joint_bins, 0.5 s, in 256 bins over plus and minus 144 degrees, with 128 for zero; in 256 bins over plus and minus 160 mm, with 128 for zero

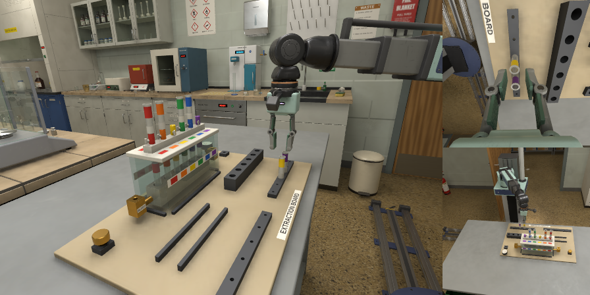R joints -28 95 78 78 0 -95 -63, 594 285 993, 0 0 -100, 100 2 0, 30. Torso joints 677. Base. Camera 457 888 1193, 44 -84 -32, -89 -45 -3

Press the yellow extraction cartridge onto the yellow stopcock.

128 125 127 127 128 131 128 78 128 128 128 128
